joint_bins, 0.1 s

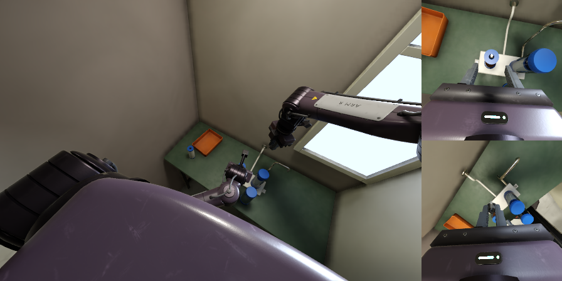R joints 102 6 -131 68 -56 25 -153, 573 -70 284, 0 0 -100, -78 -63 0, 14. L joints -5 6 -47 101 46 -60 -3, 444 25 174, 54 -4 -84, -6 -100 1, 61. Torso joints 930. Base. Camera 120 32 850, 51 26 -82, 45 -89 0

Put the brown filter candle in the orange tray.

128 128 128 128 128 128 128 0 129 123 136 117 116 135 133 141 128 128 128 128
